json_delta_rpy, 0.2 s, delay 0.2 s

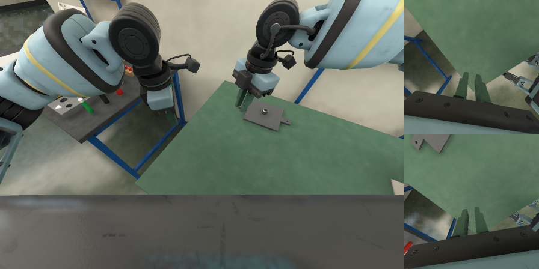R 475 -125 274, -2 10 -99, -88 -47 -3, 16. L 418 83 274, 2 -10 -99, -98 -19 0, 16. Base. Head 0 54. Camera 153 0 567, 58 0 -81, 0 -100 0

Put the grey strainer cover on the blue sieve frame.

{"right": {"position": {"x": 4.8, "y": -7.8, "z": -3.5}, "rotation": {"roll": -0.5, "pitch": -0.7, "yaw": 1.5}, "grip": 0.45}, "left": {"position": {"x": 1.4, "y": 2.0, "z": -0.8}, "rotation": {"roll": 0.0, "pitch": -0.3, "yaw": -0.2}}}
